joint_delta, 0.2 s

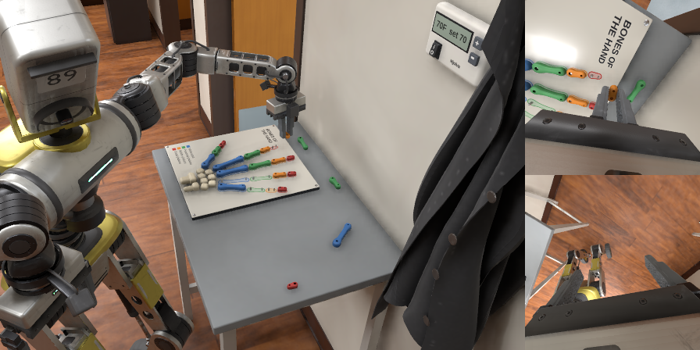R joints 6 112 27 127 -52 100 -135, 265 -305 295, 0 0 -100, 0 -100 0, 110. L joints 107 103 -111 85 -92 82 126, 282 622 61, 5 0 -100, 59 81 3, 15. Torso joints 415. Base. Camera 668 -577 910, -28 73 -63, 93 37 1

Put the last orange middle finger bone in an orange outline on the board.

L471510518595508499318485
